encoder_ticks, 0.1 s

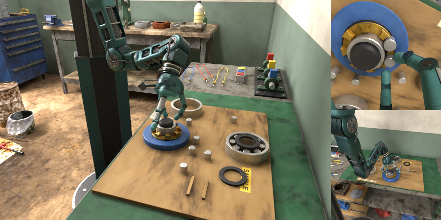R joints -41 10 103 -41 -105 -109, 392 182 78, 0 0 -100, -72 69 0, 94, tips 0 -119 131, 20 12 153, -20 12 153. Torso joints 782. Base. Camera 1130 -70 502, -85 27 -46, 31 95 -1
1576,2162,3224,1576,857,810,94,0,-119,131,20,12,153,-20,12,153,782,0,0,2048

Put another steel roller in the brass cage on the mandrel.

1555,2184,3236,1575,843,773,94,0,-119,131,21,12,152,-20,12,153,782,0,0,2048
